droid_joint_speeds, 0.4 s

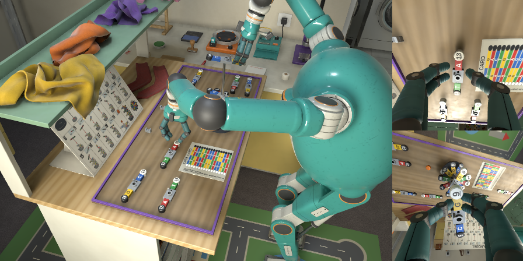R joints 148 62 -81 122 117 -80 -14, 370 -37 315, 25 14 -96, -27 96 7, 12, tips 0 -15 145, 12 14 146, -12 14 146. L joints 116 58 -97 94 -84 74 -125, 547 174 65, 6 8 -100, -100 8 -5, 29, tips 0 24 146, 12 -22 147, -12 -23 147. Torso joints 417. Base. Camera 185 1049 930, 23 -72 -66, -95 -30 0

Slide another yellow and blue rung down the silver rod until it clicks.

[-0.08, -0.08, -0.01, -0.20, 0.13, -0.09, -0.13, 1.00, 0.000, 0.000, 0.000, 0.000, 0.000, 0.000, 0.000, -0.003, -0.002, 0.00, 0.00, 0.00, 0.00, 0.00, 0.00, 0.00, 0.77, 0.000, 0.000, 0.000, 0.000, 0.000, 0.000, 0.000, 0.000, 0.000, 0.000, 0.000, 0.000, 0.000]
